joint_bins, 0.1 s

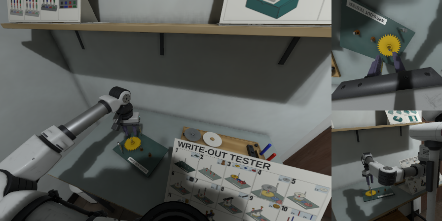R joints -92 97 82 113 81 95 146, 608 261 1012, 1 0 -100, -23 97 0, 32. Torso joints 670. Base. Camera 254 15 1473, 77 14 -62, 17 -98 0

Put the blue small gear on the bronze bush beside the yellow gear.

133 130 127 134 125 128 116 98 128 128 128 128
